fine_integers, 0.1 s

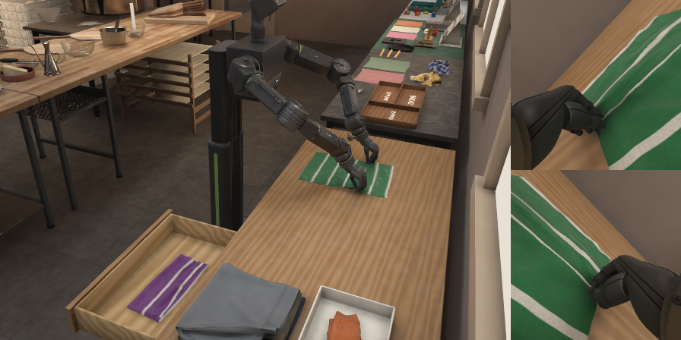R 578 -137 832, 0 0 -100, 100 3 0, 0, tips 14 39 101, 16 49 105, 4 49 105, -11 44 102, -23 46 91. L 580 112 834, 0 0 -100, -100 4 0, 0, tips 12 -34 106, 18 -43 106, 3 -43 107, -11 -38 102, -24 -40 92. Base. Camera 825 -1805 1836, -34 80 -49, 92 40 1
57777,-13655,83220,21873,22514,23,0,1402,3860,10082,1639,4944,10470,388,4924,10460,-1070,4445,10236,-2348,4598,9134,57982,11167,83417,-21746,22643,-67,0,1200,-3374,10588,1806,-4295,10572,305,-4331,10665,-1077,-3835,10217,-2364,-3955,9220,0,0,0

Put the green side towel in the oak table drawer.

57778,-13734,83060,21890,22510,-12,0,1647,5801,9004,1647,3383,9798,389,4024,10160,-1070,4433,10235,-2347,4661,9136,57987,11285,83048,-21770,22652,-50,0,1727,-7180,8608,1525,-2105,9485,421,-3137,10071,-1075,-3902,10214,-2351,-4035,9216,1,3,1
